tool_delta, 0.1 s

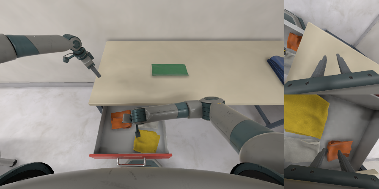R -81 763 305, -26 93 26, -96 -26 -3, 52. L -313 593 590, 17 98 13, -64 1 77, 42. Base. Head 0 55. Camera 1508, 0 82 57, 100 0 0

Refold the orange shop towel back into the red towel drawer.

R500501505500500500500 L490506502499500500500 B500500500
